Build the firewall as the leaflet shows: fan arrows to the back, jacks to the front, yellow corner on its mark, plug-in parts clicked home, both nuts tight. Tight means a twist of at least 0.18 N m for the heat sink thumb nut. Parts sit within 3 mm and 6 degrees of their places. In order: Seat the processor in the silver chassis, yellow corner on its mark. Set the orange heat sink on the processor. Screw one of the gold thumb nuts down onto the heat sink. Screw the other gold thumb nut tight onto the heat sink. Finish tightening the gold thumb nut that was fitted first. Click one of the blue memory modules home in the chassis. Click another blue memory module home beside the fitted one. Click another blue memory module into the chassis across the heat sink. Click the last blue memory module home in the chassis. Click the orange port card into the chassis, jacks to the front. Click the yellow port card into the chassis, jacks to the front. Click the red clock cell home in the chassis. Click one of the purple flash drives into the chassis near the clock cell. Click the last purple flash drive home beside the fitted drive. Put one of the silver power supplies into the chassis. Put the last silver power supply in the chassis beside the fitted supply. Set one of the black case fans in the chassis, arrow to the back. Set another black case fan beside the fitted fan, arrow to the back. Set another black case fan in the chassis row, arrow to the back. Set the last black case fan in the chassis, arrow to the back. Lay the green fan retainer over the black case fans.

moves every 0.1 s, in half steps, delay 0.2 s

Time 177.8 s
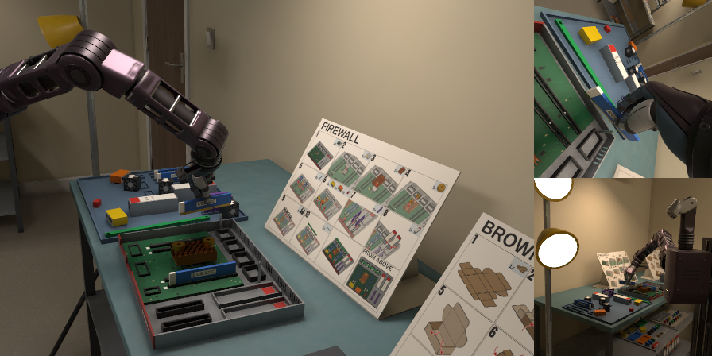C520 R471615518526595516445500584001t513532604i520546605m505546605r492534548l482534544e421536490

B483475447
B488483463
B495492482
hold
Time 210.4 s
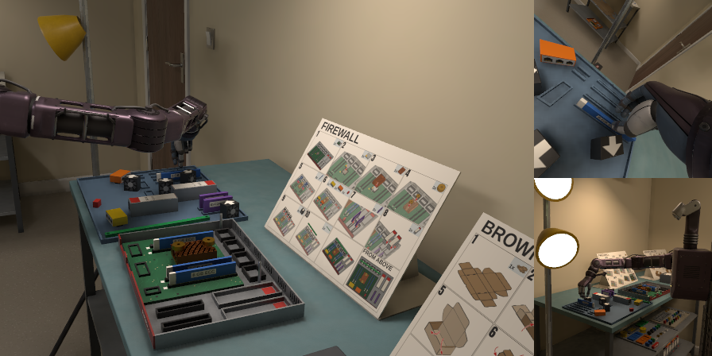C520 R442623610500600500458500591014t513526605i520552605m505553605r492534556l482533550e436577527

hold
R498500499
hold
hold
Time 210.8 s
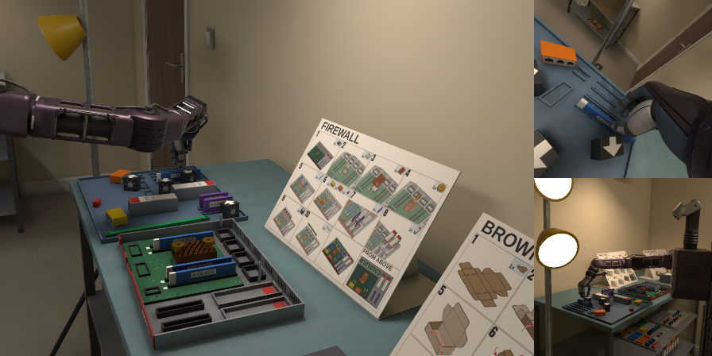C520 R442623610500600500457500590014t513526605i520552605m505553605r492534556l482533550e436577527

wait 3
R496506499
R493516498
R496526499
R498532499
R498526501
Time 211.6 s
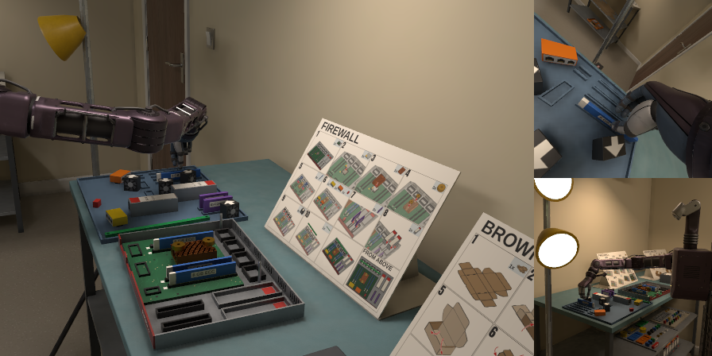C520 R441625610500600500457500590014t513526605i520552605m505553605r492534556l482533550e436578526

R498514499
R498504499
R498502499
hold
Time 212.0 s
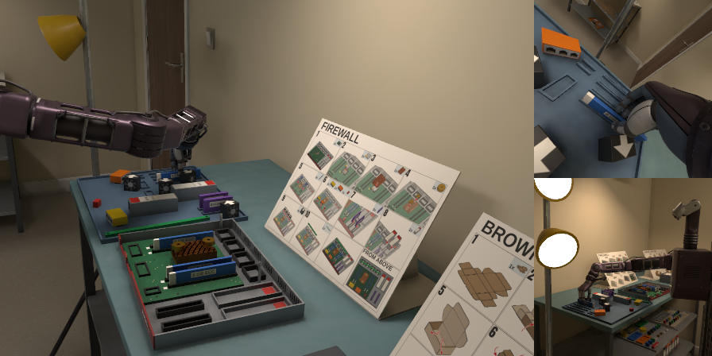C520 R441630610500600500457500590014t513526605i520552605m505553605r492534556l482533550e436580527

Rt500507500i500495500m500495500
hold
Rt500507500i500495500m500494500
Rt500507500i500494500m500494500
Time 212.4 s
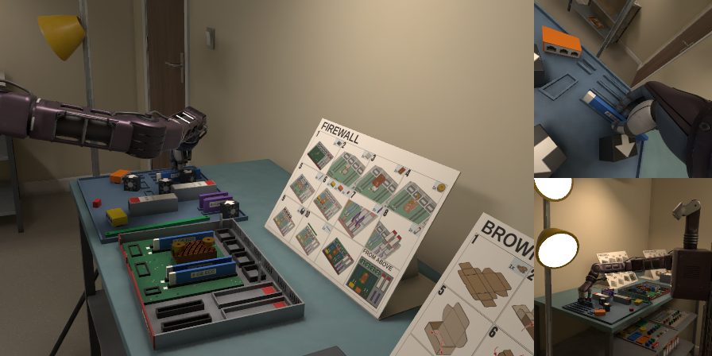C520 R441631610500600500457500590013t513527605i520552605m505552606r492534556l482533550e436581527

Rt500502500i500494500m500498500
Rt500506498i500498499m500498499
R498500501500498500500t501512495i499496498m499496497r500500498l500500499
Rt502518493i498495497m499493496l500500498
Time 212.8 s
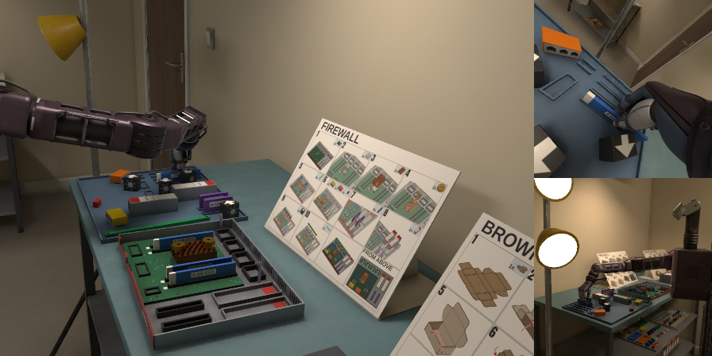C520 R441630610500600500457500590003t512531606i521547606m506547606r492534556l482533550e436581527

Rt502518493i498493497m499492496r500500497l501500498
R498494499t502516494l501500498
R498472499i498492497r500500498l501501498
R498446499r500500498l500500498
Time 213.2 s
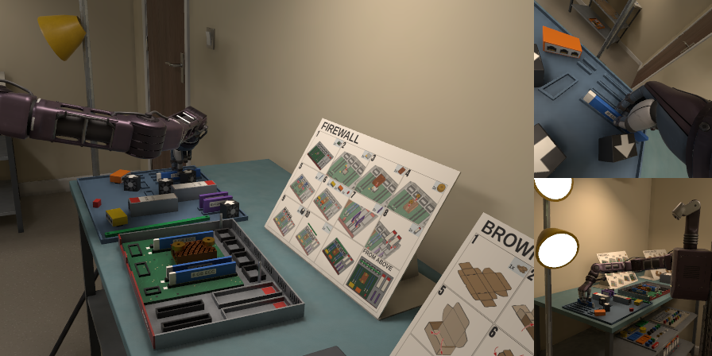C520 R441631610500600500456500590001t513533605i520547606m505547606r492534554l482533548e435581527

R497434497e509460489
R499436490r500500498l500500498e510462484
R502446466500502500500
R509460439r499500498l500501498
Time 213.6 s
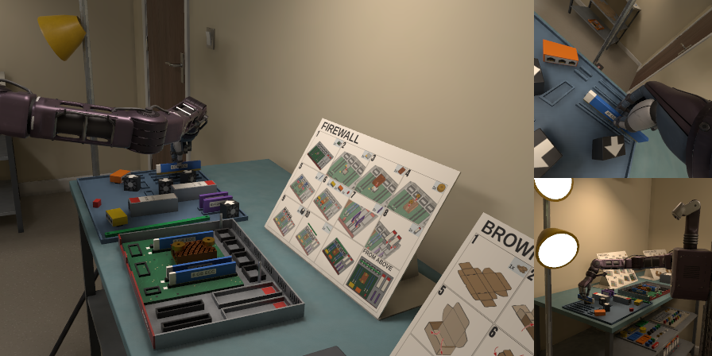C520 R441622610500600500456500590001t513533605i520547606m505547606r492534551l482533546e437576526

R515474412
R516484395r500501498
R516492388500502500500
R517496386
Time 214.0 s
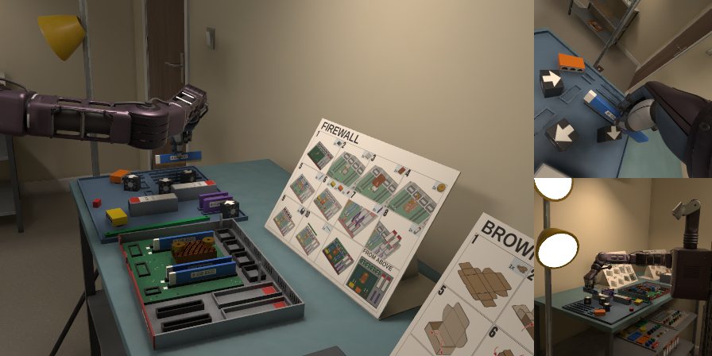C520 R443614599500600500457500590001t513533605i520547606m505547606r492534549l482534544e440572514

R518500388499502502500
R518500388r499501499l500501499
R517500386
R517498386
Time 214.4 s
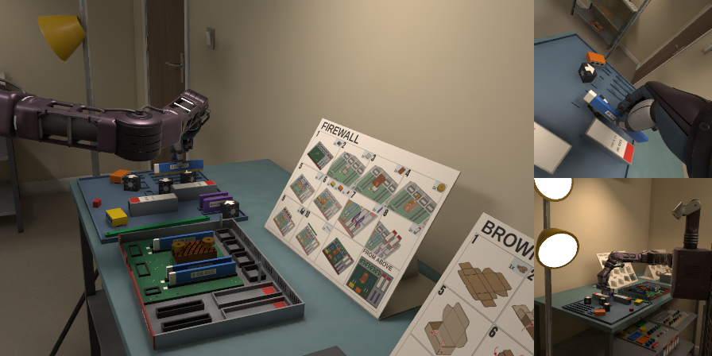C520 R447613576500600501459499591001t513533605i520547606m505547606r492535548l482534544e440571492

R518498388500502500500
R518500388
R518500388
R519498390498502501500
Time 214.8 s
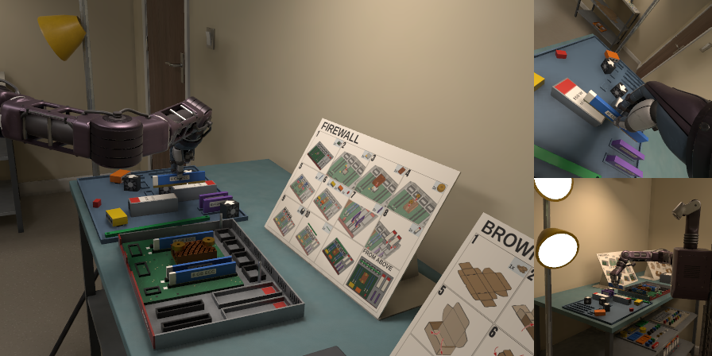C520 R451613552500600501459499591001t513533605i520547606m505547606r491536547l482535543e435568473

R518500388
R518504388
R517508397t501516494i499491496e462482451
R516516409500502500500e468490464
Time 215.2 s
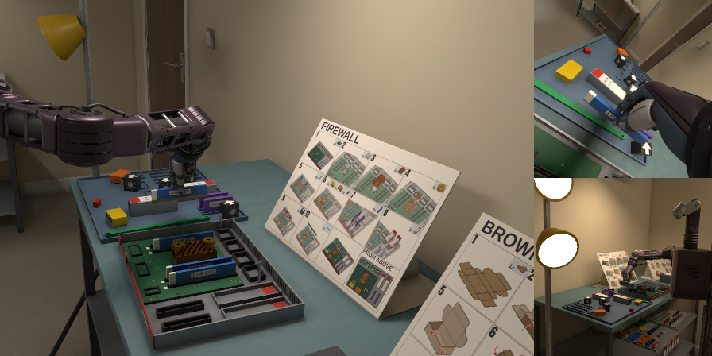C520 R455613529500600500461500592001t513533605i520547606m505547606r491536547l482535543e426562457

R512524436
R505534463
R502542485
R499544498
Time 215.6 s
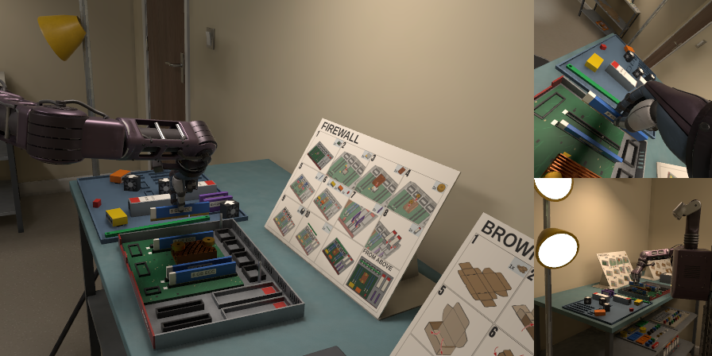C520 R458616510500600501461499592001t512533605i521546605m505547606r491536547l482535543e419559450

R499532502
R499516502
hold
hold
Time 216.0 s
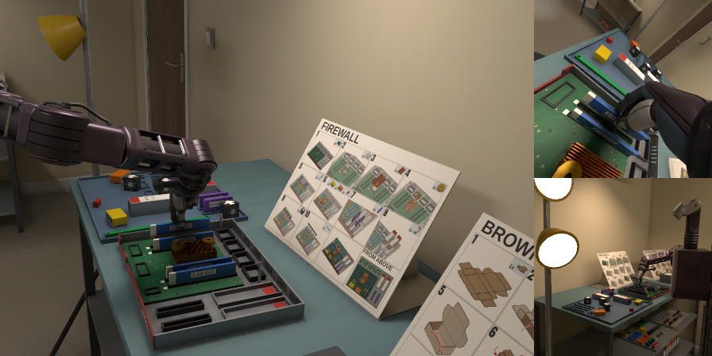C520 R458624508500600501461499592001t512533605i521546605m505547606r491536547l482535543e420560450

hold
hold
hold
R499498502
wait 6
R499502502
R499506502499502498500
R499510502501504498500
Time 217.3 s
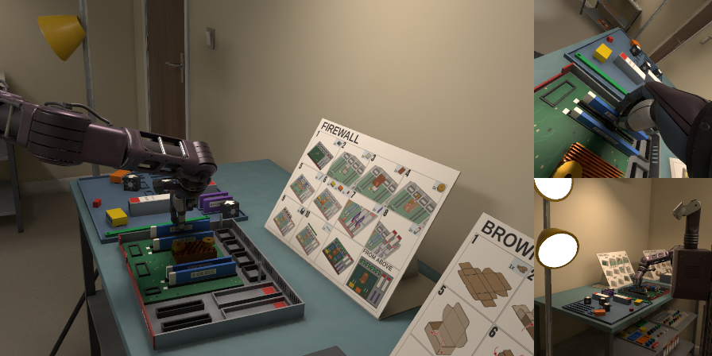C520 R458625508500600501461499592001t512533605i521546605m505547606r491536547l482535543e420560451

R498512501501506498500
R498512501501504498500
R498510501
R498510501
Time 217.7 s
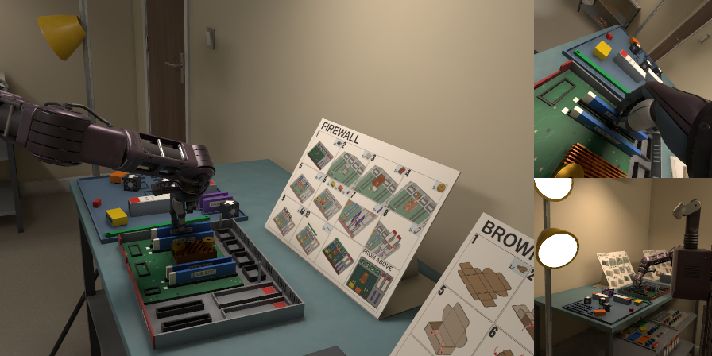C520 R458627509501600501464499593001t512533605i521546605m505547606r491536547l482535543e420560450

R499508502
R501504502
Rt503516494i497492497m500492496
R498500501
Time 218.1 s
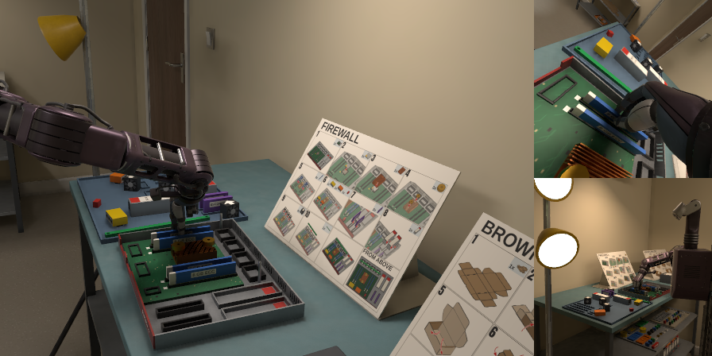C520 R458629509502600501464499593001t512533605i521546605m505547606r491536547l482535543e420560451

hold
R498500501t503520491i498490496m500490495
R500506500t505533481i497483491m499484490r500500501l500500501
R499512498t508541471i496478488m498479486
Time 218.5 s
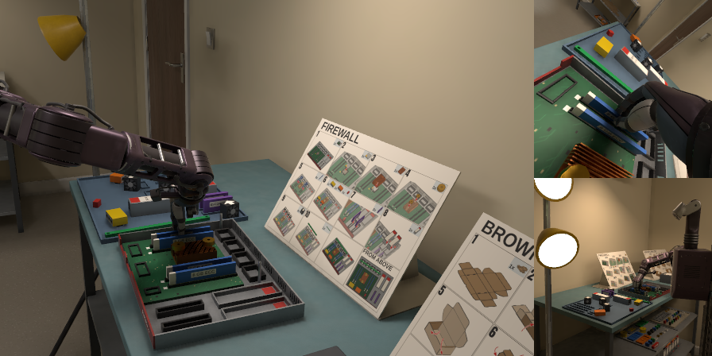C520 R458629509502600501464499593001t512533605i519546605m505547606r491536547l482535543e420560451

R501518498i496478487r500501500
R501524496t508541471l500500499
R503530495
R502534493t508541471i496479489r500500499
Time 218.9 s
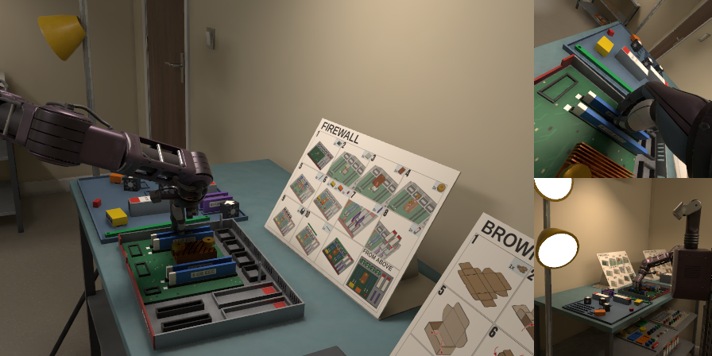C520 R459630508502600502464499593000t512534604i519546605m505546605r491536548l481535544e420560451

R503534495
R503534495
hold
hold
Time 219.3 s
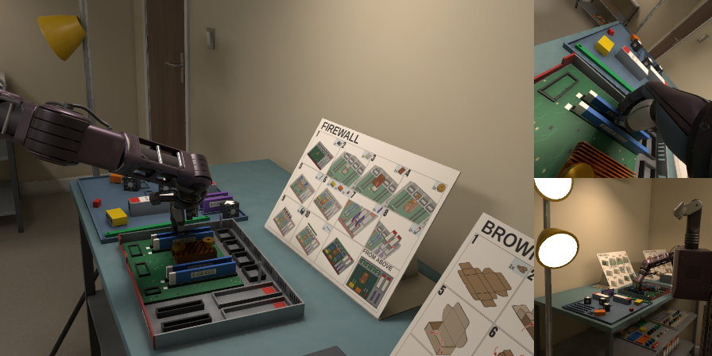C520 R459630508502600503464498593000t512535604i519546605m505547604r491536547l481535543e421560451

R503524495t506535477i496482491m499482490
R501516498t505529483i497485493m499485493
R500510500t504526487i497487495m499487494
R500502500t504523489i497489495m500488495
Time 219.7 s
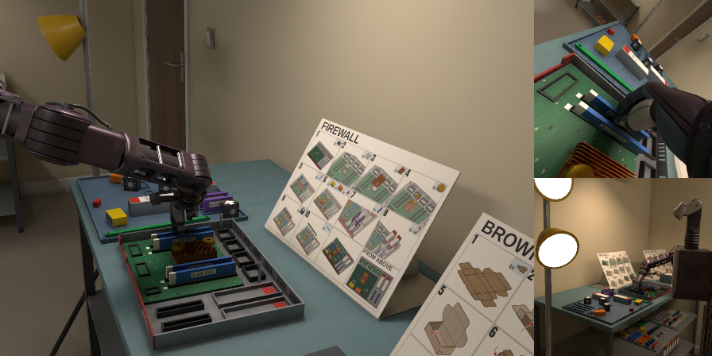C520 R459630508502600503464498593000t512535604i520546605m505547604r491536547l481535543e421561451

R499496502t503521491i498490496m500489496
R499492504t503519492m501490496
R499490502t502518492i498491496
Ri498492497
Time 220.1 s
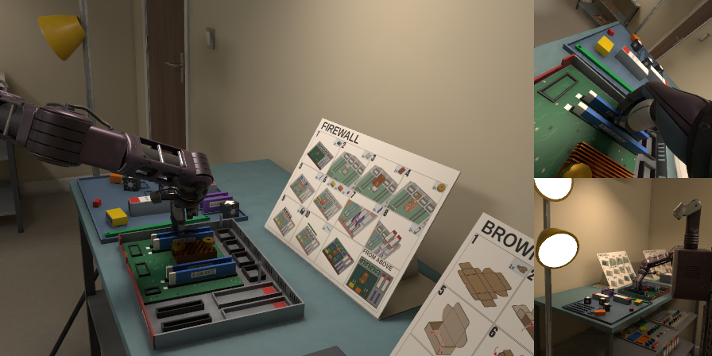C520 R459630508502600502464499593000t512534604i520547605m506548605r491536547l481535543e420560451

Rt502517493m500491496
Ri499492497
hold
Rt501509497i499496499m499495498
R496496501t499500500i499500500m499500500
Rt500498500i499502500m499502500
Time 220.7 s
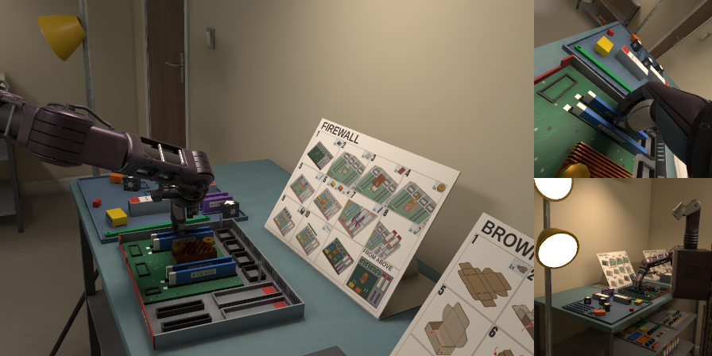C520 R459629508502600501464499593001t512534605i520547605m506548606r491536547l481535543e420560451

R499496502t500496500i500504500m500504500
R499484502t500496500i500505500m500505500
R498464501i500503500m500503500
R495454504500498500500t500497500i500501500r500500501l500500501
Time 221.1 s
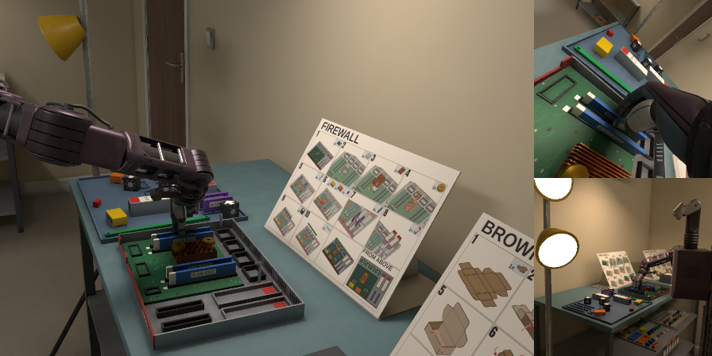C520 R459628509502600502464499593008t512530605i519550606m505551606r491536547l481535543e420560451

R490458514500494500500m500499499r500498505l501498504
R479468534500490500500t501489499i501509499m500509499r500499504l501499503
R466478559498484501500t501482500i501517500m500517500r500498506l501498505
R452486577498480501500m500516500
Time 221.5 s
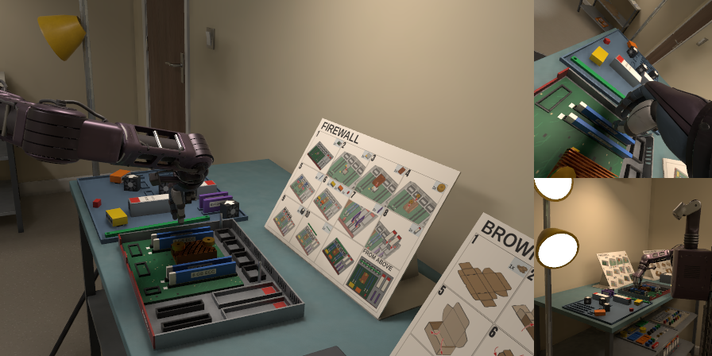C520 R457620510502600502462499592013t512527605i519552606m505552606r491535550l482534545e419559449

R444492590501476502500t500490500r500499504l500499503
R440496598501474502500
R438498598500474500500l500500501
R440500598500476500500
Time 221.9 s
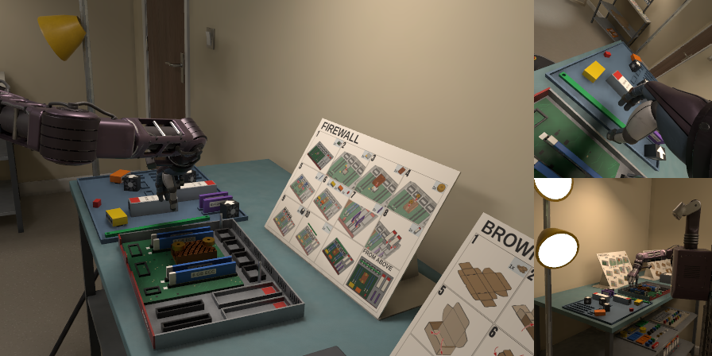C520 R449618523502600501451500587045t513511605i520568606m505569606r491534554l482533549e423561454

R440500598500476500500l501500501
R439500596501474502500e540526578
R438500598500474500500e537524587
R439500596500476500500e532522593
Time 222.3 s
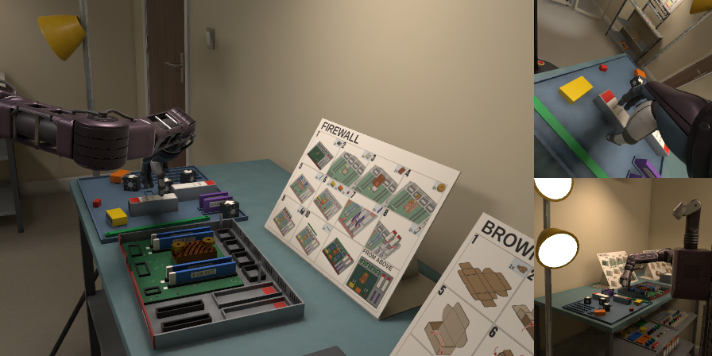C520 R436618546501600501434500575047t513510605i520569606m505570605r491534555l482533550e431567466

R437500596500474500500e528520598
R439498596500474500500e521520604
R439498596500476500500e513522611
R439500596500476500500e505518611
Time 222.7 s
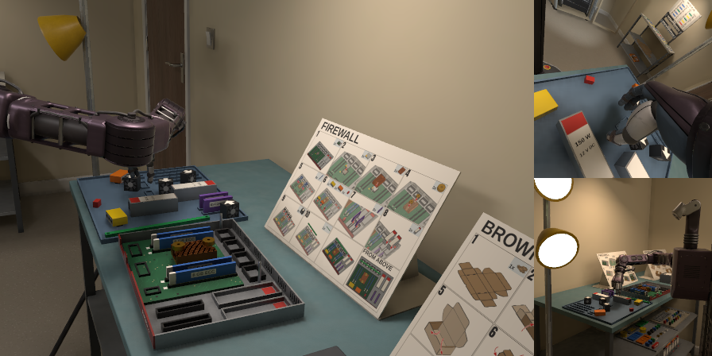C520 R424618566501600500421500562047t513509605i520569606m505570605r491534555l482533550e438571485

R439502594500474500500e497512614
R439502596500474500500e488508619
R439506594500476500500e479504617
R443514586500478500500e474496606
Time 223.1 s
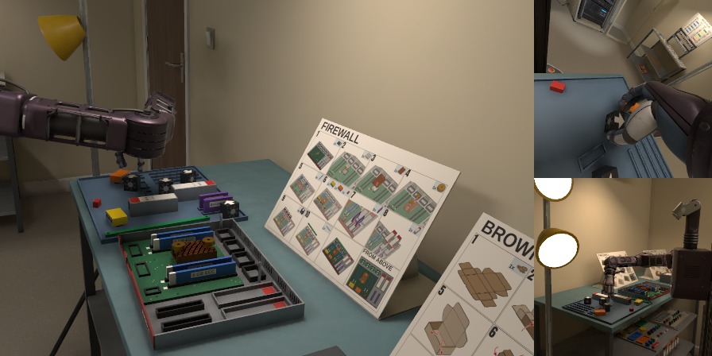C520 R412618585500600500412500547047t513509605i520569606m505570605r491534555l482533550e440575509

R450522576502480499500e470500593
R464530555502484499500
R480536529502488499500
R492530509
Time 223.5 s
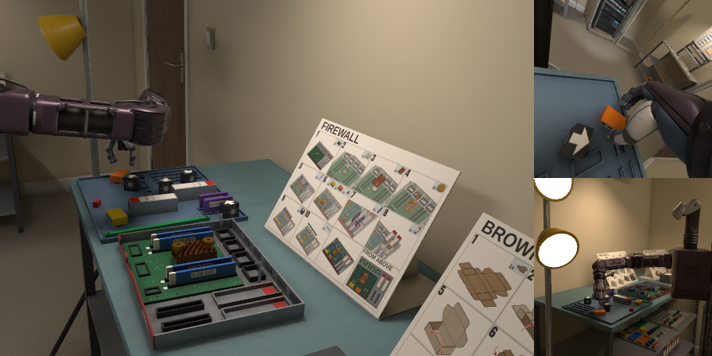C520 R402621603500600499405500533047t513509605i520569606m505570605r491534555l482533550e435575531

R498520501
R498508499500500500500
hold
hold
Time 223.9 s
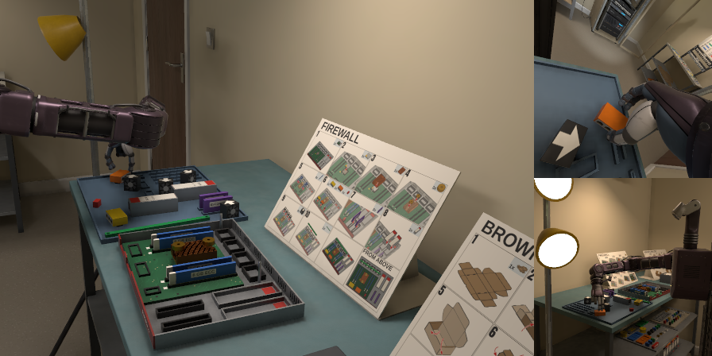C520 R401627605500600500404500529047t513509605i520569606m505570605r491534555l482533550e432578536

hold
hold
hold
R498500499
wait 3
R492502500
R487506500
R489514499
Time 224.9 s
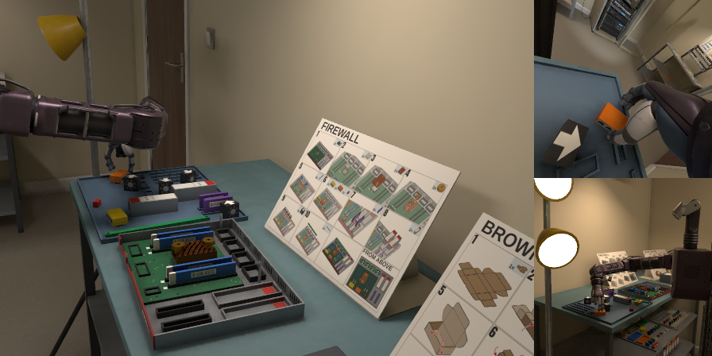C520 R401627605500600500404500529047t513509605i520569606m505570605r491534555l482533550e432578536

R494522500
R498520501
R498514501
hold
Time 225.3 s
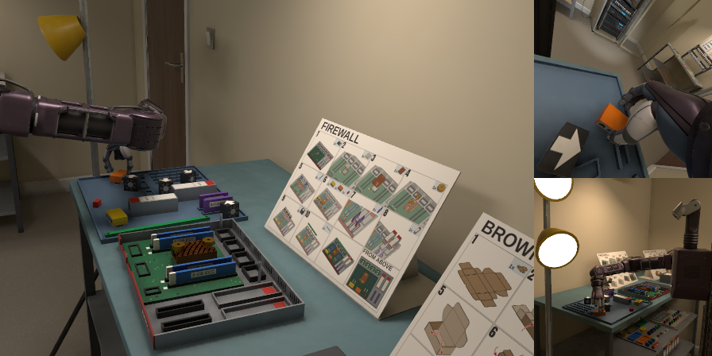C520 R399630605500600500404500529047t513509605i520569606m505570605r491534555l482533550e432580536

R498502499
hold
Rt500505500i500495500m500495500
hold
Ri500495500m500495500
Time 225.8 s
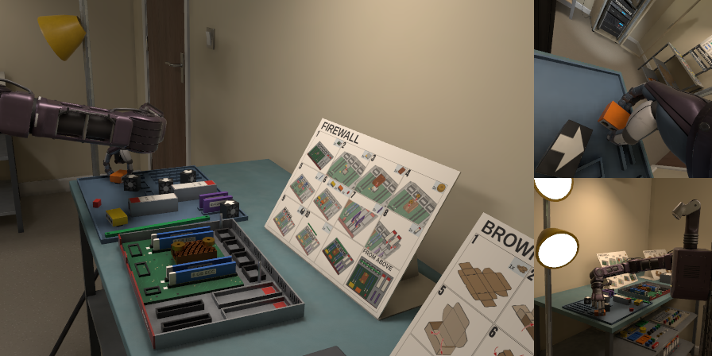C520 R399632605500600500404500529047t513509605i520569606m505570605r491534555l482533550e432581536

Rt500504500i500494500m500495500
Rt500504500i500494500m500495500
Rt500504500i500494500m500495500
Rt500500499i500499500m500494500
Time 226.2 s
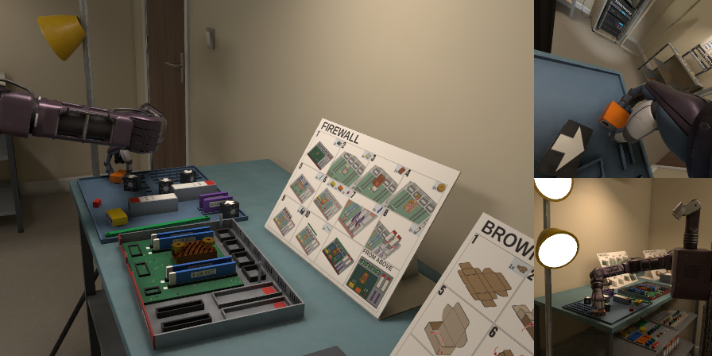C520 R399632605500600500404500529037t513514605i520563606m505564605r491534555l482533550e432581536

Rt500506499i499496499m500498499
Rt501513497i499494498m500496498r500500498l500500498
Rt501518496i499492498m500495497
Rm500494498r500500497l501500498
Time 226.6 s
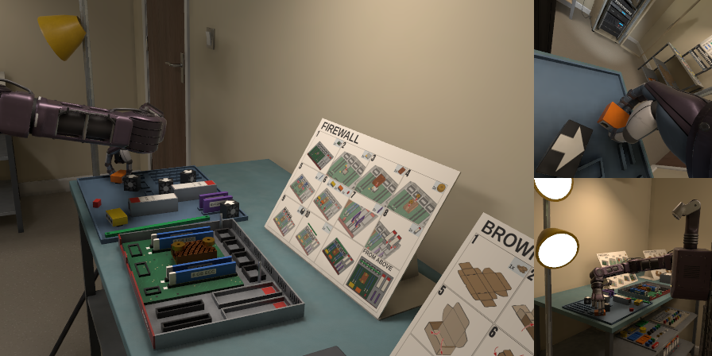C520 R399632605500600500404500529034t513514604i520560606m505560606r491534555l482533550e432581536

Rt501516497m500493498l501500498
Ri499491498r500500498
Rr500500498l500500498
hold
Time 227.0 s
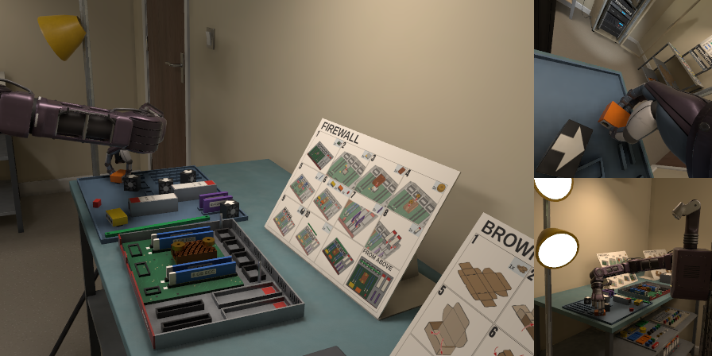C520 R399632605500600500404500529031t512516604i520560605m505560605r492534553l483533547e432581536

R498494501r500500498l500500498
R498472501
R498446499r500500498l500501498
R498432494502506499500
R500434487500514500500e518462476
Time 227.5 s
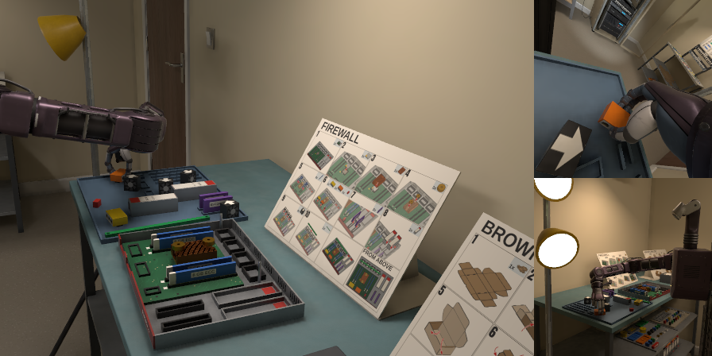C520 R399630605500600500404500529031t512516604i520560605m505560605r492533550l482533545e432580536

R508446466500524500500t502515497r500501499l500501499e527466450
R517464447500532500500e531476424
R523478430500538500500e532480405
R523486426500540500500e525484398
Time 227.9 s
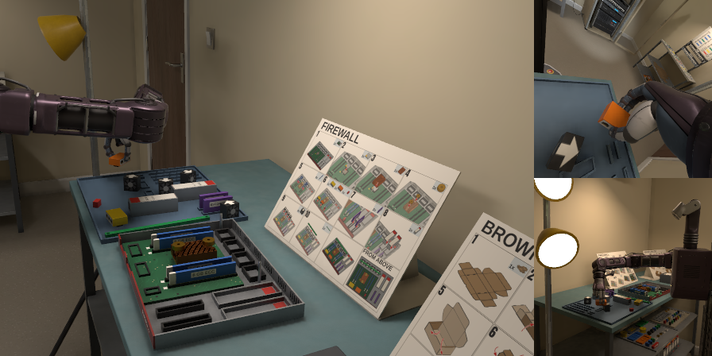C520 R400617602500600500407500538031t512516604i520560605m505560605r492534549l482534544e435573531

R523492424500542500500r500501499l500501500
R523496426498540501500
R525498425498540501500
R525500425500540500500
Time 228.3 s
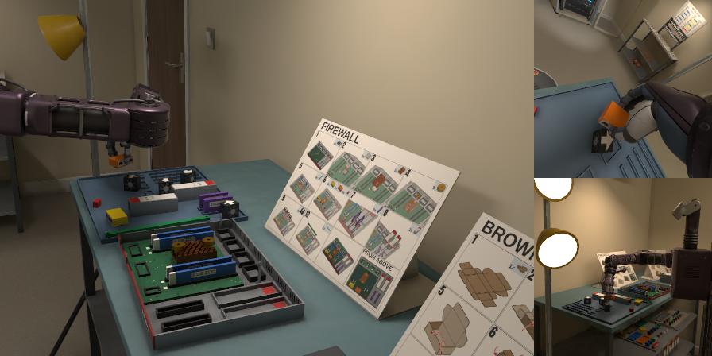C520 R405614587500600501421500562031t513516604i520560605m505560605r492535548l482535543e441570511

R523500426500540500500
R523498424498542501500
R525498425498542501500
R525498425500540500500
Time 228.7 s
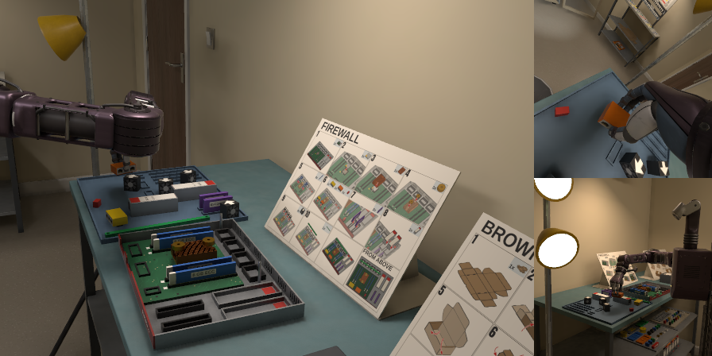C520 R411614572500600501442500582031t513516604i520560605m505560605r492535548l482535543e440568489

R523500426500540500500
R523500426500540500500
R525500425498540501500
R525498425498540501500
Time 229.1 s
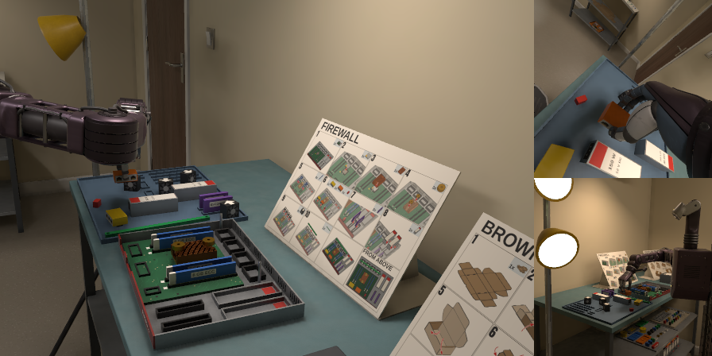C520 R416614556500600501469499595031t513516604i520560605m505560605r492535548l482535543e433566469

R526500427498540499500
R526500427499542498500
R526500427500542500500e428486430
R525500425500540500500
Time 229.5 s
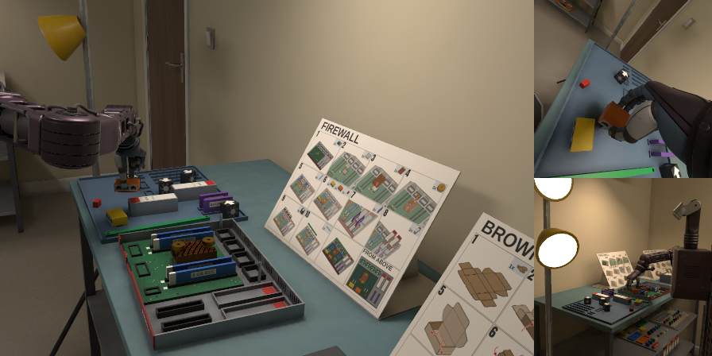C520 R421614540500600500497500600031t513516604i520560605m505560605r492535548l482535543e421561452

R526500427500540500500
R524500428498540501500
R524498428498540501500
R525500425498542499500
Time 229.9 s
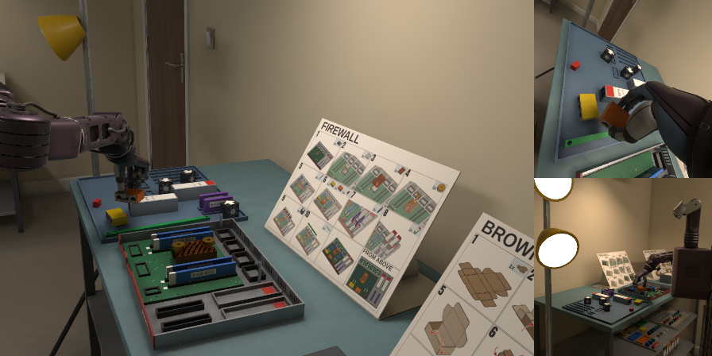C520 R427614525500600501526499597031t513516604i520560605m505560605r492535548l482535543e406558439

R528500427499542498500
R527500429500540500500e434496476
R526500427498540501500e437500479
R528500427498542501500e445500485
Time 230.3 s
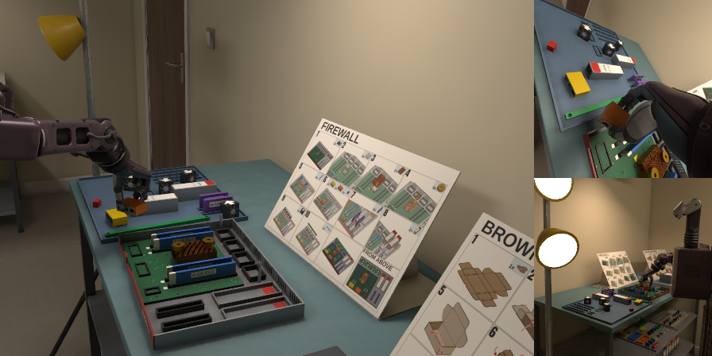C520 R432614509500600500553499585031t513516604i520560605m505560605r492535548l482535543e391555431

R528500427500542500500e448496487
R526502427500540500500e450502488
R527506429498540499500
R525512432498540499500
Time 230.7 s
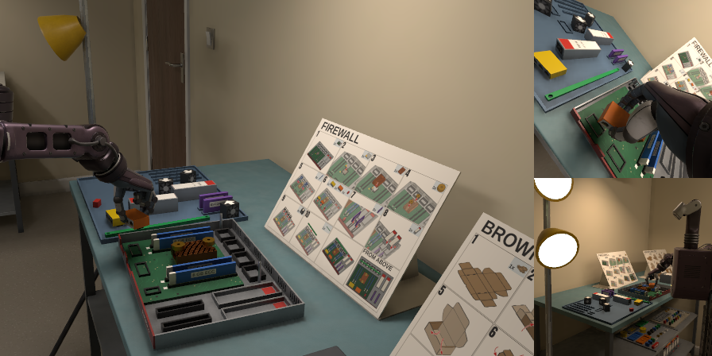C520 R437614494500600501575500566031t513516604i520560605m505560605r492535548l482535543e379555428

R520518448500532500500
R512524465500524500500
R507534483498514501500
R503540497
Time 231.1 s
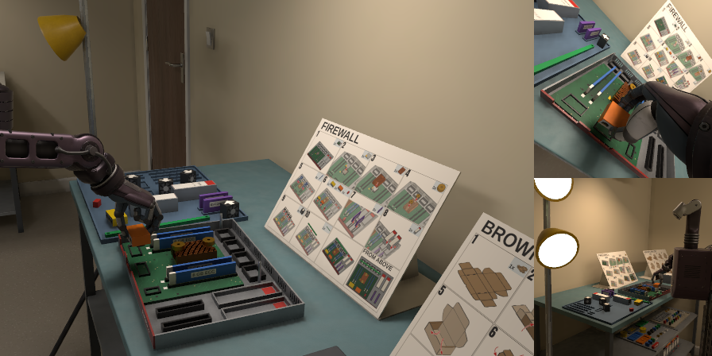C520 R442617480500600501590500544031t513516604i520560605m505560605r492535548l482535543e372557427

R501530504t500515497r499501499
R499516502
hold
hold
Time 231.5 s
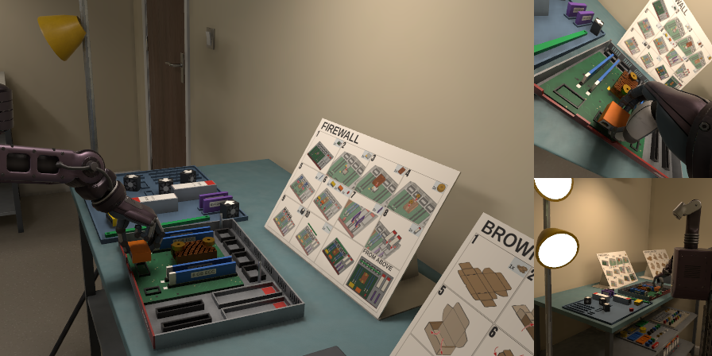C520 R443624478500600500592500539031t513516604i520560605m505560605r492535547l482535543e373560427

hold
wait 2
R502500506
hold
hold
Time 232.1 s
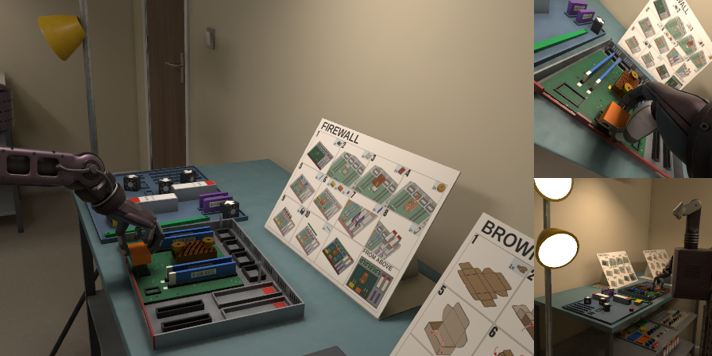C520 R443624477500600500592500539031t512516604i520560605m505560605r491536547l481535543e373561427

R499500504
hold
hold
Rt502515497i499492498
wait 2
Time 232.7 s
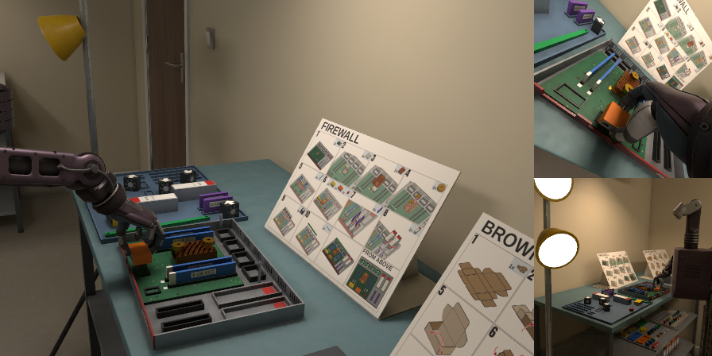C520 R443624478500600500592500539031t512516604i520560605m505560605r491536547l481535543e373561427

R501500504502502499500
R502502508502504499500
R502506508501504498500
R502510508
